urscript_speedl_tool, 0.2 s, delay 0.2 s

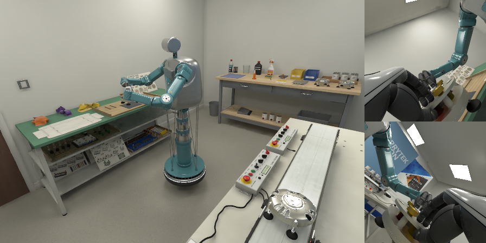R -497 429 1649, 23 69 -68, 22 -72 -65, 13, tips 15 29 124, 23 56 124, 6 58 124. L -459 428 1539, -23 69 68, 23 72 -66, 13, tips 14 -27 124, 23 -54 125, 6 -56 124. Base. Camera 739, -2 41 91, 100 4 0

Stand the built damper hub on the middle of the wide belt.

speedl(in_tool([0.000, 0.000, 0.000, 0.00, 0.00, 0.00]), a=5) # right
rq_move(255) # right
set_thumb([0.000, 0.000, 0.000]) # right
set_index([0.000, 0.000, 0.000]) # right
set_middle([0.000, 0.000, 0.000]) # right
speedl(in_tool([0.000, 0.000, 0.000, 0.00, 0.00, 0.00]), a=5) # left
rq_move(254) # left
set_thumb([0.000, 0.000, 0.000]) # left
set_index([0.000, 0.000, 0.000]) # left
set_middle([0.000, 0.000, 0.000]) # left
set_base([-0.026, 0.012, 0.08])
